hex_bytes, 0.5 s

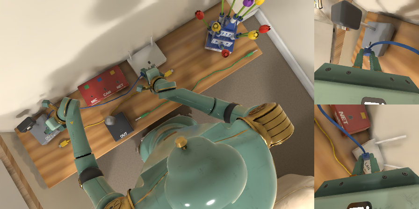R -54 1127 244, -46 74 49, -25 -64 73, 19. L -473 1128 -14, -63 65 -42, 45 75 49, 19. Base. Camera 1227, 0 100 9, 100 0 0

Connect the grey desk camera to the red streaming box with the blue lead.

B3581E8C77E8B1085AFFF81E7A88658577C039FFFF800800800
